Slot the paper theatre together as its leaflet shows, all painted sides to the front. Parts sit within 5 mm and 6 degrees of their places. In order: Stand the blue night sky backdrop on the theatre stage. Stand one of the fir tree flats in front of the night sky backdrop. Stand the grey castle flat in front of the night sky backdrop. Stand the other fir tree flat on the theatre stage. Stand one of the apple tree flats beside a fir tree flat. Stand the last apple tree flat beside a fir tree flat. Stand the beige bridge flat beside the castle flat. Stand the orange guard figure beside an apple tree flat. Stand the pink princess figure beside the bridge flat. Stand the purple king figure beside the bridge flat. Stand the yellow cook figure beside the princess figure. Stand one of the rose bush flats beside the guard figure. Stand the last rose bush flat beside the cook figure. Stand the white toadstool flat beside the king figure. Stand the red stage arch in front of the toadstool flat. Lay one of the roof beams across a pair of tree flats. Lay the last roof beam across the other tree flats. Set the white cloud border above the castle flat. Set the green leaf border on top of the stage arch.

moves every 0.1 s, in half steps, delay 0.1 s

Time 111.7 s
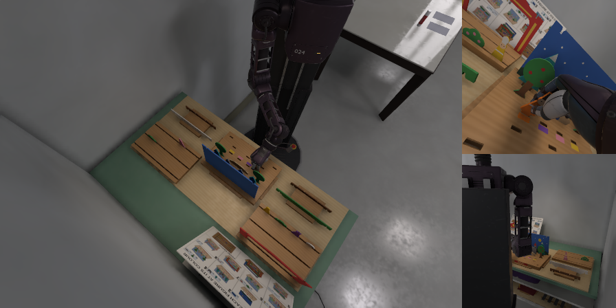C565 R526757351486597479432476431000t512533604i520544606m505546605r492536547l482535543e526710440

R501508497492500507500e486500496
R499508498e488500495
R500508500
R502506499498500501500
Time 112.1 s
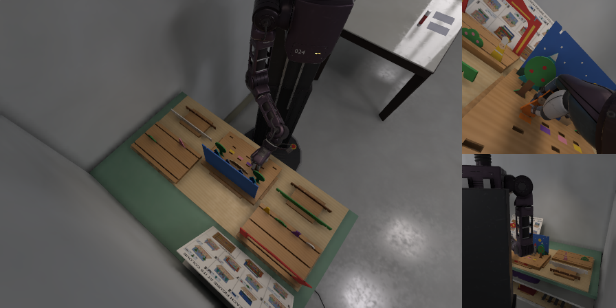C565 R525759351484596476432471432000t512533604i520544606m505546605r492536547l482535543e524710440

R502504499
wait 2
R502500499t502506498i499496498m500497498
R502498499t500499500i500499500m500499500
R503498501t500498500i500502500m500502500
